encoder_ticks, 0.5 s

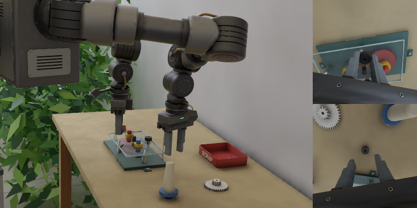R joints 86 35 -112 118 -70 -14 72, 420 -238 106, 0 0 -100, -99 -16 0, 40. L joints 85 1 -113 109 -70 -12 160, 383 33 93, 0 0 -100, 60 80 0, 23. Torso joints 844. Base. Camera -437 -1348 627, 56 79 -26, 82 -56 5
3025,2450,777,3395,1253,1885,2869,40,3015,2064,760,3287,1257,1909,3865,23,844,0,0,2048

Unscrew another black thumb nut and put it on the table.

3125,2292,780,3360,1254,1997,3364,40,3045,2195,692,3360,1323,1881,3168,0,843,0,0,2048
